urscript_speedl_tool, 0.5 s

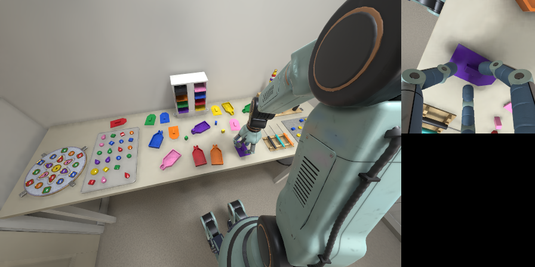R 214 572 359, 0 100 0, -26 0 97, 36, tips 0 -26 147, 23 13 147, -22 13 147. Base. Camera 612, 0 79 61, 100 0 0

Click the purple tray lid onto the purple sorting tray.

speedl(in_tool([0.000, 0.000, 0.030, 0.00, 0.00, -0.02]), a=5)
rq_move(225)
set_thumb([0.000, 0.016, 0.000])
set_index([-0.012, -0.008, 0.000])
set_middle([0.015, -0.008, 0.000])
set_base([0.000, 0.000, 0.000])
